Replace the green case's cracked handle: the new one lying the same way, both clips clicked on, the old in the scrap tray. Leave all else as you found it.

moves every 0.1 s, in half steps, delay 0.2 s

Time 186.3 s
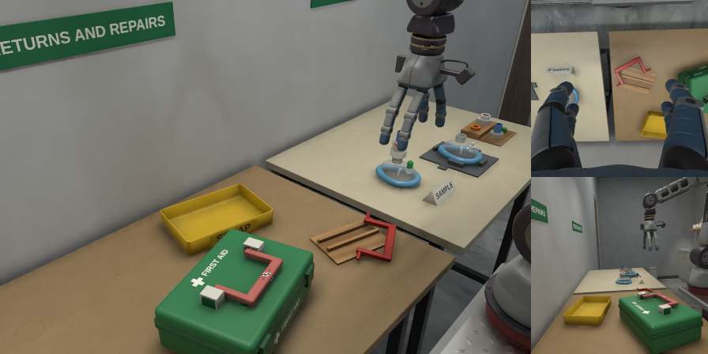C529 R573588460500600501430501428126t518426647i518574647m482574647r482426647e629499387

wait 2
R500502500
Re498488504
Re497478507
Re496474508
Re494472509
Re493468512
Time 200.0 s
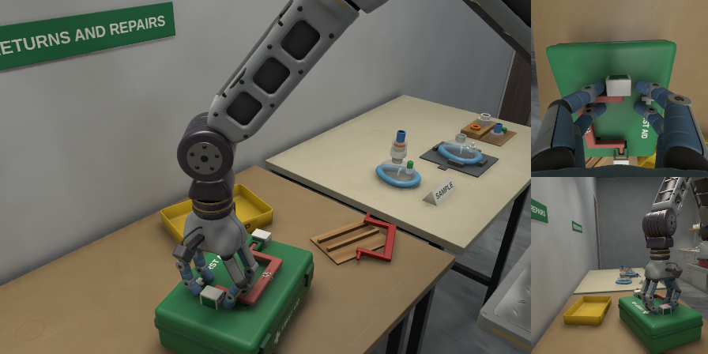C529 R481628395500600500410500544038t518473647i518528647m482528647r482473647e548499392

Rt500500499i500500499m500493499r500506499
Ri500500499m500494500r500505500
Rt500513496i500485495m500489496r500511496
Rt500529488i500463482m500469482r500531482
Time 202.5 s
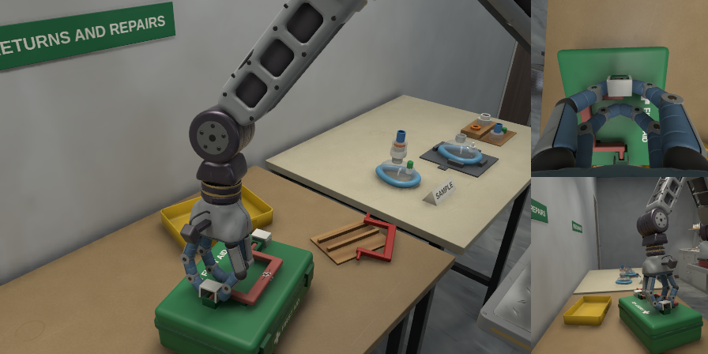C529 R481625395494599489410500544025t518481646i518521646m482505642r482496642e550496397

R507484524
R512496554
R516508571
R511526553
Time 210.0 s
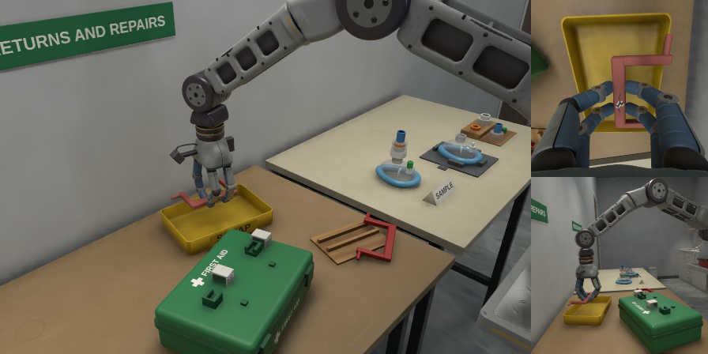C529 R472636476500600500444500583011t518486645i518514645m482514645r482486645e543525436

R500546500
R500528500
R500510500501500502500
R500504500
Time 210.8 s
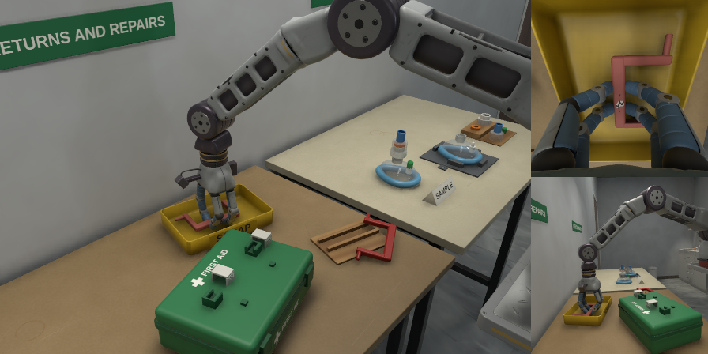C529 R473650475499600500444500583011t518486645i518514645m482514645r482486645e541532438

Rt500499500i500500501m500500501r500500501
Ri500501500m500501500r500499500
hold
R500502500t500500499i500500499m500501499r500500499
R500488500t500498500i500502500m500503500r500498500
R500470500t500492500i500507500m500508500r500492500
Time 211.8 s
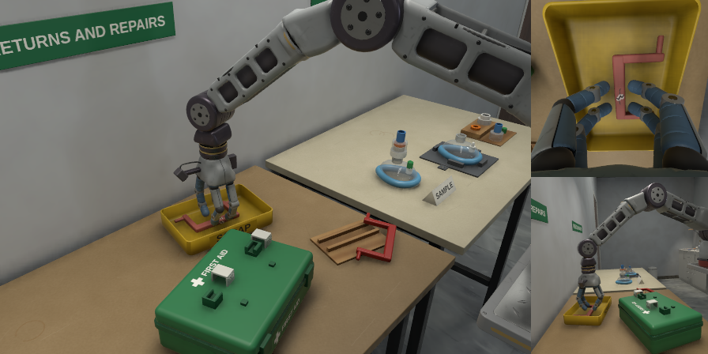C529 R473644475499600500444500583029t518477646i518522646m482523646r482478646e542528437

R545466492500486500500t500495500i500506500
R574484484502482499500
R595498480502480499500
R604508479500480500500m500501500
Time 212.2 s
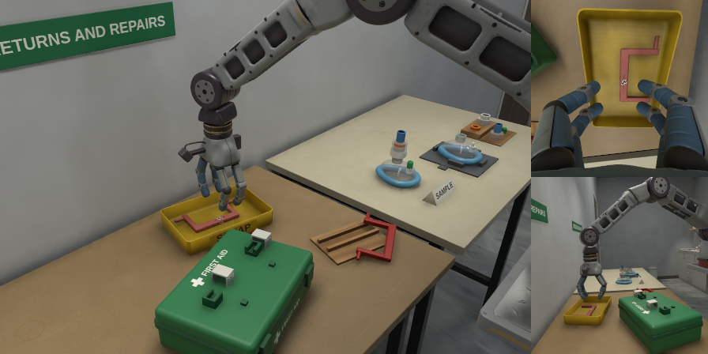C529 R478633474499600500439499579054t518465647i518535647m482535647r482465646e547517435

R608510478500482500500
R607510477500482500500
R608510478502480499500
R608512478502480499500
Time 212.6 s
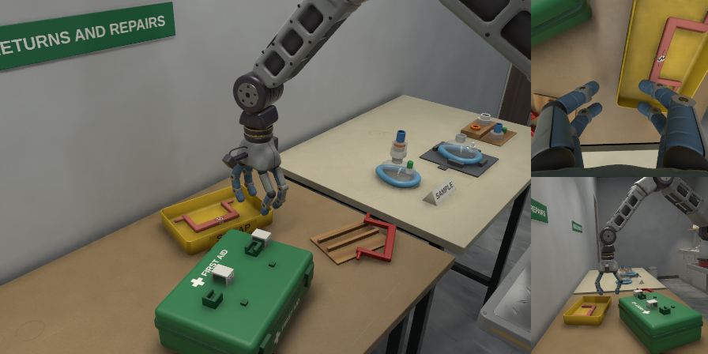C529 R497634470499600501429499570056t518464647i518535647m482535647r482464646e557503434

R607510477500480500500
R607510477500480500500
R608510478502480499500
R608512478502480499500
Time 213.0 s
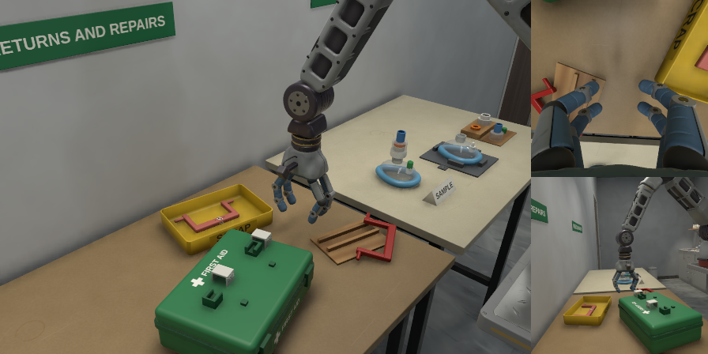C529 R523636464498600502418497557056t518464647i518535647m482536647r482464646e566494434

R607510477500482500500
R605510478500482500500
R599510479502482499500
R586510481502484499500
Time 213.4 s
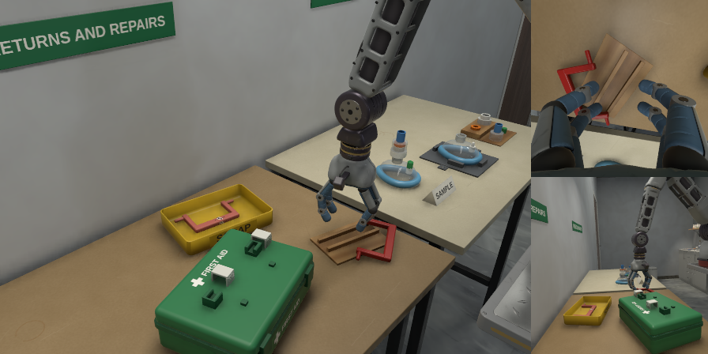C529 R547639459497600502411497545056t518464647i518535647m482536647r482464646e575488435

R560506486500488500500
R538504492500492500500
R518502498
hold
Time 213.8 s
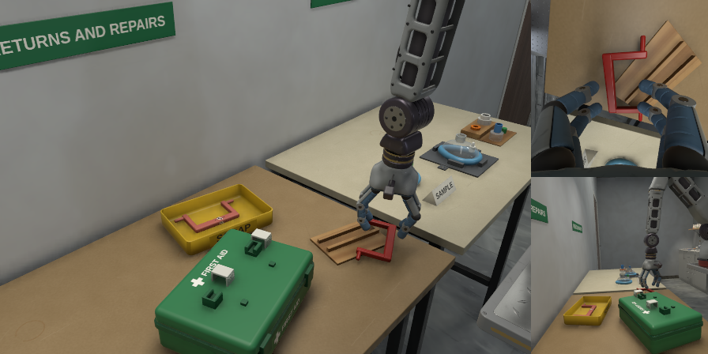C529 R564640455497600503406496534056t518464647i518535647m482536647r482464646e581485439

hold
hold
hold
R501512497499500498500t500503500i500496500m500496500r500503500
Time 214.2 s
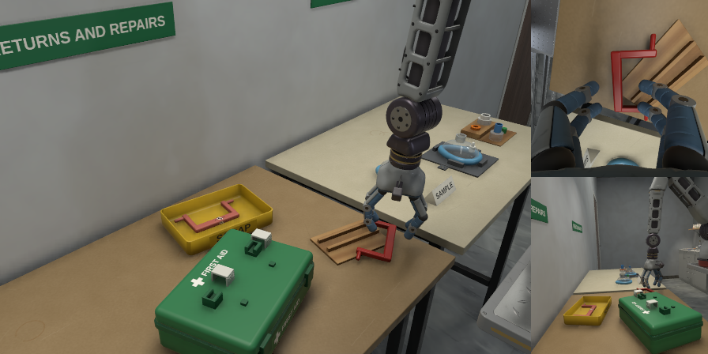C529 R567641455497600503405496532056t518464647i518535647m482536647r482464646e582485439

R501524494t500507500i500493500m500493500r500507500
R501530494t500510500i500490500m500490500r500510500
R499528496t500511500i500489500m500489500r500511500
R501528497t500511500i500488500m500488500r500512500
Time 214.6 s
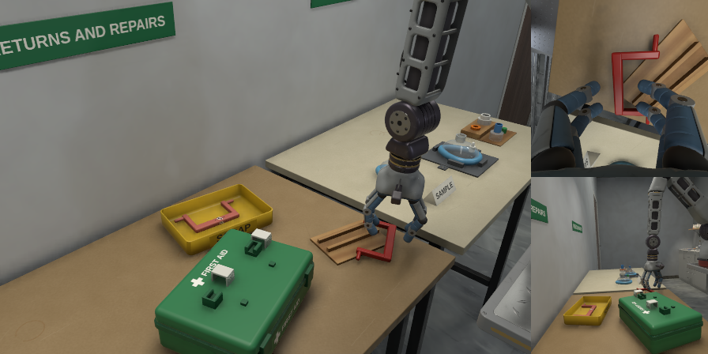C529 R567643454498600502405497532050t518467647i518533647m482533647r482467646e580488441

R500524500500500500500t500511500i500488500m500488500r500512500
R500514500t500511500i500489500m500489500r500512500
Rt500507498i500490497m500490497r500509497
Rt500515493i500477490m500477490r500522490
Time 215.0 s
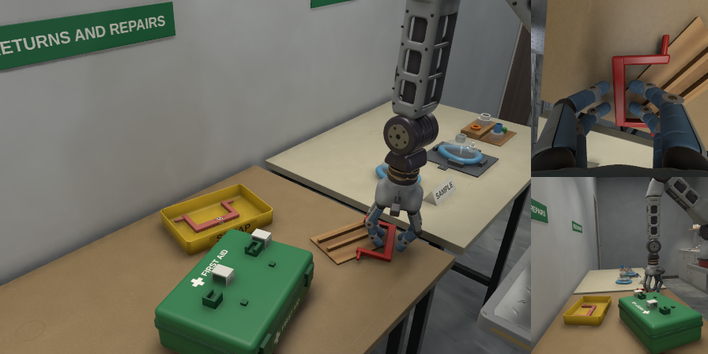C529 R567649453498600502405497532023t518481647i518519647m482520647r482480647e576493444

Rt500524487i500465479m500465479r500533480
Rt500526486i500463478m500464478r500536479
R502498499r500535479
R500478500
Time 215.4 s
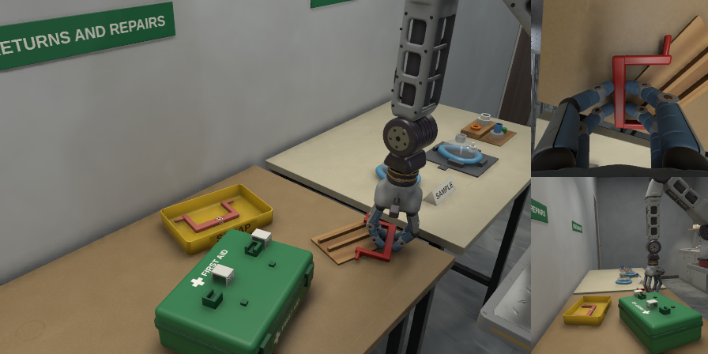C529 R567650453498600502405497532012t518486646i518514646m482514646r482486645e576493444

R497454499
R490434492497502499500
R477424484
R456424467497504499500
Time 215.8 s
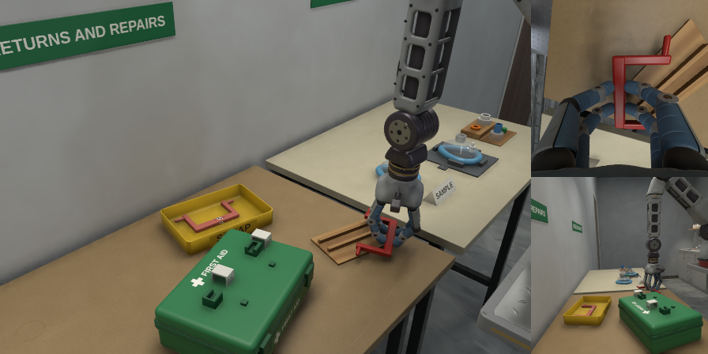C529 R567645453498600502405497532012t518486645i518514645m482514645r482486645e579489441

R436432451496504498500
R426442444496504498500
R424450440496504498500
R420460438494506499500
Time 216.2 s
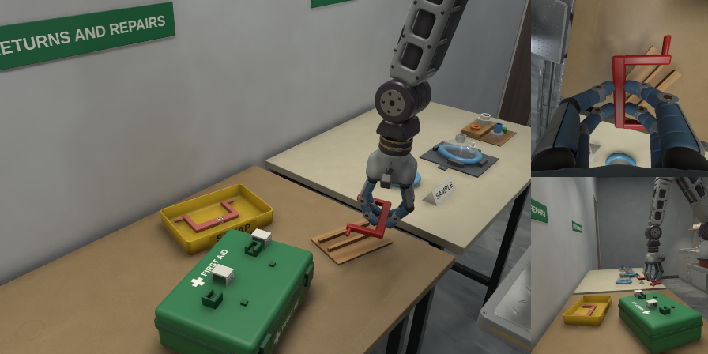C529 R558629446499600500406499535012t518486645i518514645m482514645r482486645e584477426

R416472436494506499500
R414486432496504498500
R414498432497504499500
R412500434496504501500
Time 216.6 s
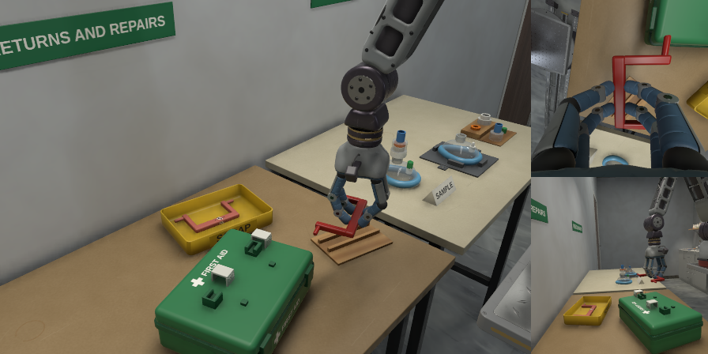C529 R541620433500600498408501538012t518486645i518514645m482514645r482486645e582475413

R412500434494504499500
R411500432494504499500
R414502432496504501500
R419500436496504501500
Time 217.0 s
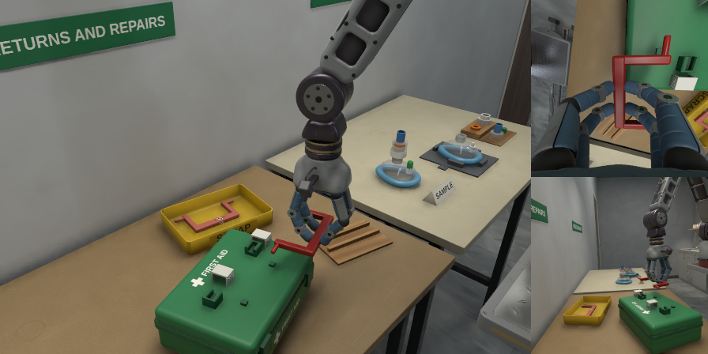C529 R522619418502600495409504541012t518486645i518514645m482514645r482486645e572479406

R426500444496504501500
R445500457
R464500471497502499500
R481500486
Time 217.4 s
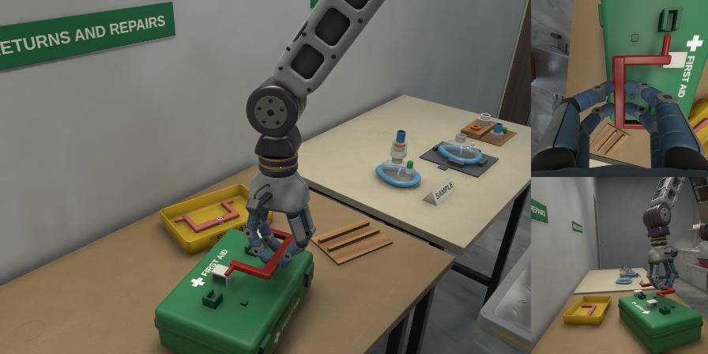C529 R506619405502600493410505543012t518486645i518514645m482514645r482486645e563484400

hold
hold
hold
hold
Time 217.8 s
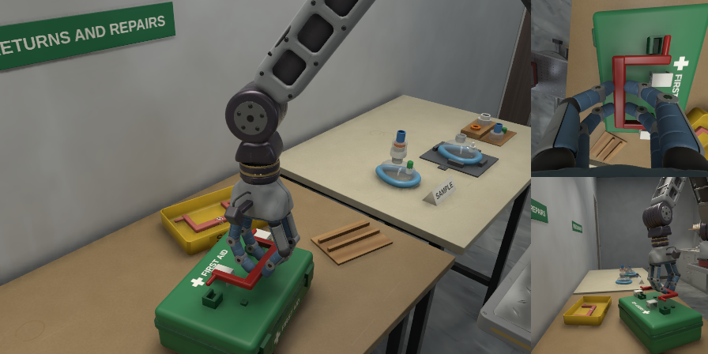C529 R499620400503600491411506545012t518486645i518514645m482514645r482486645e560487398

R501516502498498501500
R503530501498496501500
R503532501
R500524500
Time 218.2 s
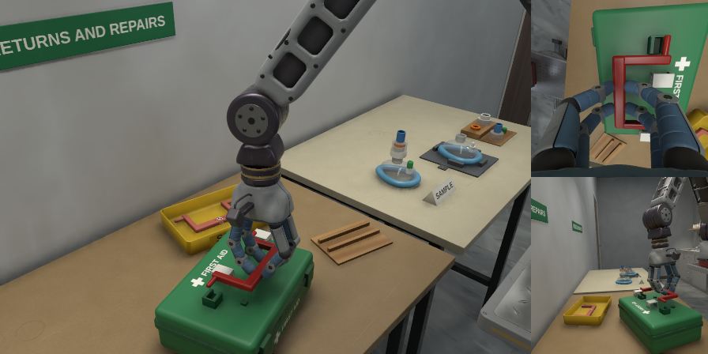C529 R499622400502600490410506543012t518486645i518514645m482514645r482486645e559487398

R500518500
R500512500
R500508500
hold
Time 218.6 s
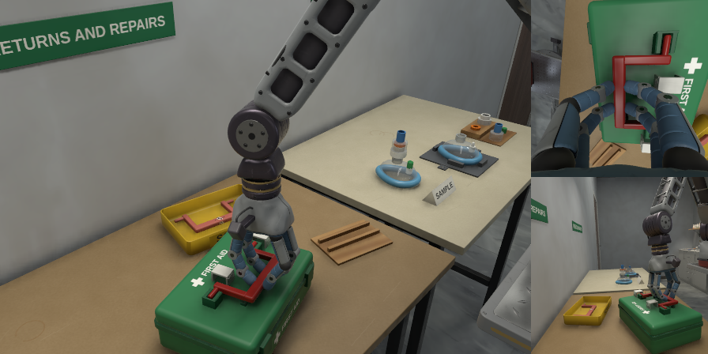C529 R500627400502600490410506543012t518486645i518514645m482514645r482486645e556490399

hold
hold
Rt500513494i500480491m500481492r500519492
R500502500t500499500i500499500m500499500r500501500
Ri500501500m500501500r500499500
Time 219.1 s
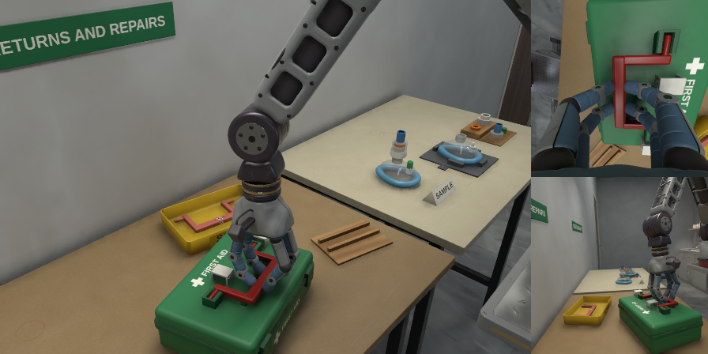C529 R500628400502600490410506543012t518486645i518514645m482514645r482486645e556490399

hold
Rt500500499
R500498500i500501500m500501500r500500499
R500480500t500496500i500505500m500505500r500496500
R498462501t500490500i500510500m500511500r500490500
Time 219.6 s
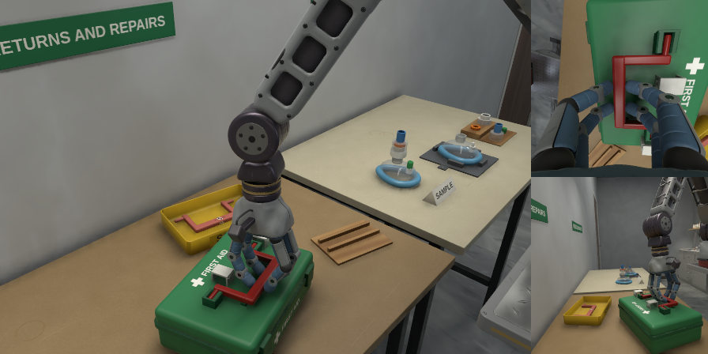C529 R499628400502600490410506543016t518484646i518516646m482516646r482484646e556490399

R491462504501500502500t500487501i500513500m500513500r500487501
R476474511506500501500t500487501i500513501m500513501r500487501
R450486522511500502500t500489501i500512501m500512501r500488501
R430492532514502503500t500489500i500512500m500512500r500488500
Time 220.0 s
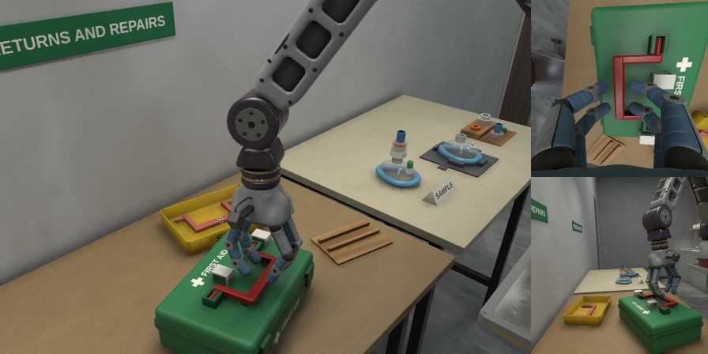C529 R499622400502600491410506543029t518477646i518522646m482522646r482478646e559487398

R436496531511502502500
R457498519i500505500m500505500r500495500
R479500509503500501500
hold
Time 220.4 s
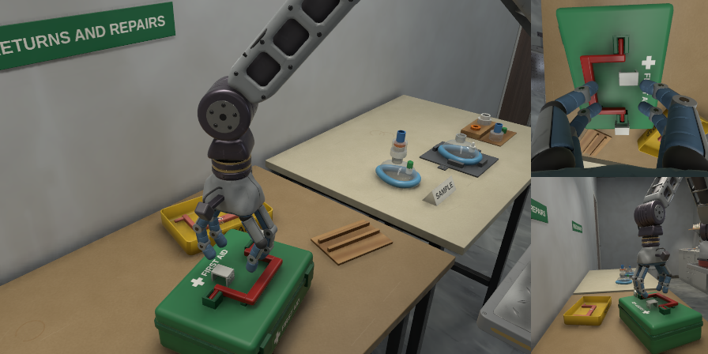C529 R486619407500600499410501544061t518461646i518538647m482538647r482462646e555492399

R500500500501500502500
hold
hold
R501516497t500503500i500497500m500497500r500503500
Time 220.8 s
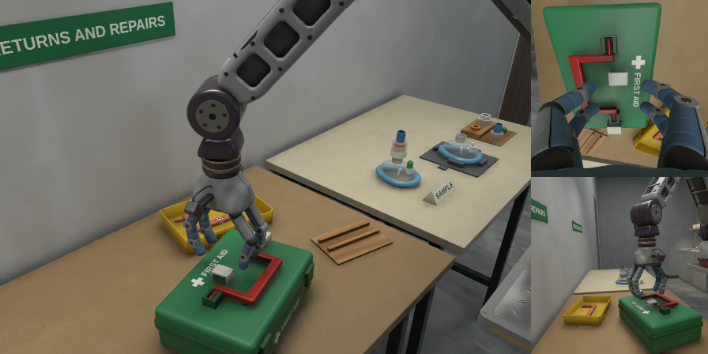C529 R484619408500600500410500544064t518460646i518540647m482540647r482460647e553493399

R501534497t500507500i500493500m500493500r500507500
R501538497t500510500i500490500m500490500r500510500
R500528500t500511500i500488500m500488500r500512500
R500516500t500511500i500488500m500488500r500512500
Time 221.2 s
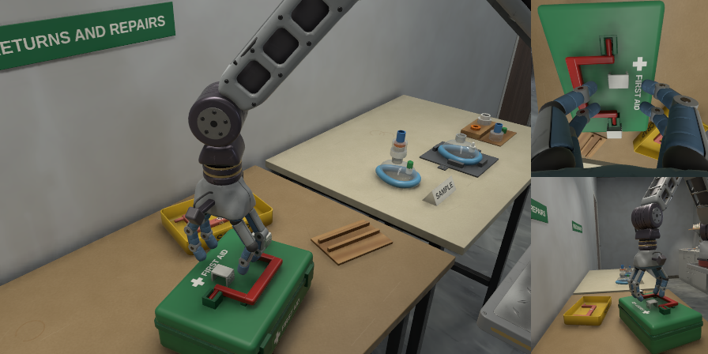C529 R484623408500600500410500544059t518463646i518538647m482538647r482463647e552495399

Rt500511500i500488500m500488500r500512500
R500500500t500511500i500488500m500488500r500512500
Rt500511500i500488500m500488500r500512500
Rt500507497i500487495m500490496r500510496
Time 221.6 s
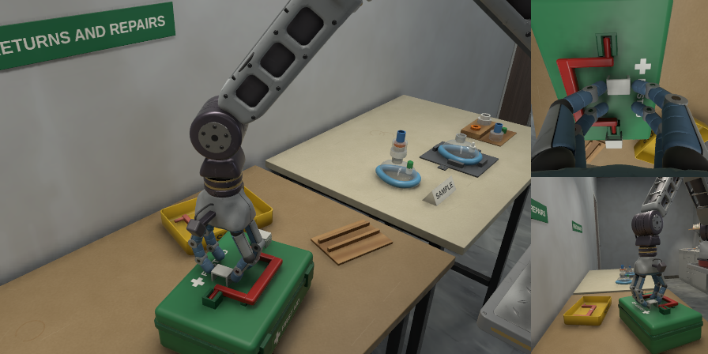C529 R484627407500600500410499544032t518477646i518524647m482524647r482476647e550497399

Rt500522489i500466482m500472484r500528484
Rt500536478i500450464m500459468r500540469
Rt500539475i500448461m500463470r500536470
Rt500541474i500447460m500464472r500536472
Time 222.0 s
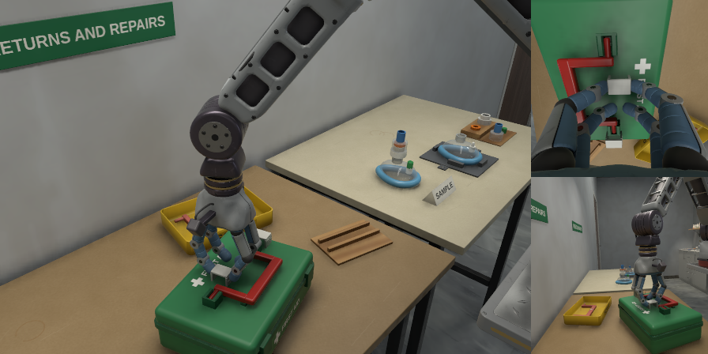C529 R484627407499600500410499544026t518479647i518521647m482508642r482493642e550497399

Rt500540475r500535473
Ri500446460
R500496500
R500478500
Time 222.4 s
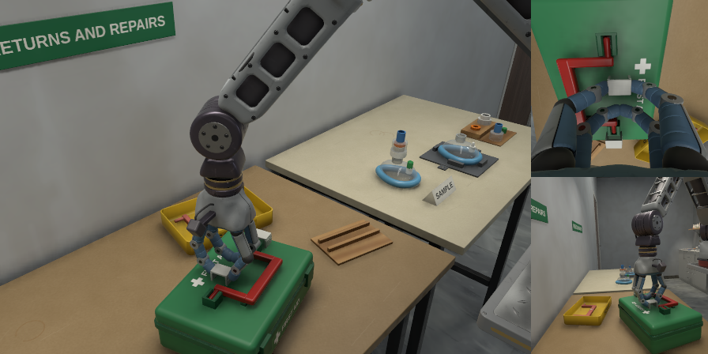C529 R484627407500600500410499544025t518480646i518521646m482505640r482496640e550497399

R499462498
R498466489
R494482477499500498500
R490492456
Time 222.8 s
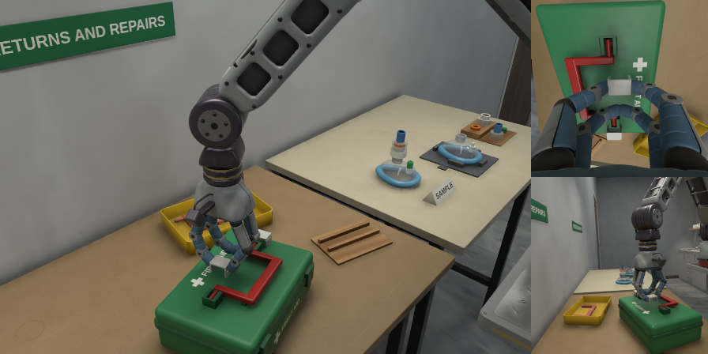C529 R484622407499600500410499544025t518480646i518521646m482505640r482496640e552494399

R487500444
R488504450
R492504467
R496502483
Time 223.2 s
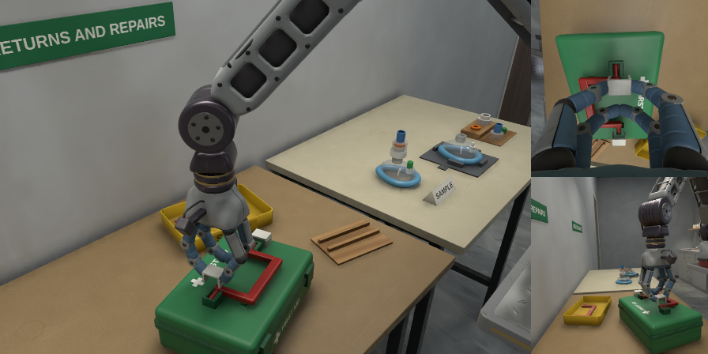C529 R481620397500600500410500544025t518480646i518521646m482505640r482496640e552494394

hold
hold
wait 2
R502512499
R503524498
